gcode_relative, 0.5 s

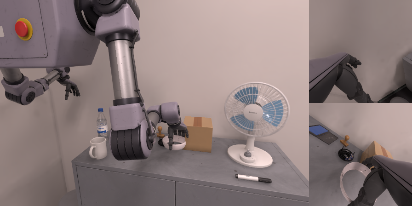R 368 -331 105, 0 0 -100, 99 -14 0, 96, tips 15 -12 122, 27 111 121, 5 105 126, -16 103 122, -39 100 104. L 592 425 263, 0 0 -100, -100 0 0, 96, tips 15 12 123, 26 -105 124, 5 -106 125, -16 -106 122, -40 -102 103. Base. Camera -423 -442 516, 94 25 -25, 25 -97 -2

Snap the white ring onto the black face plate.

T1 G91 G1 X75.7 Y77.1 Z-0.6 A-0.3 B-0.1 C5.1 S89.6
T1 M100 (thumb) -0.9 0.0 -0.2
T1 M100 (index) 0.3 0.9 -0.3
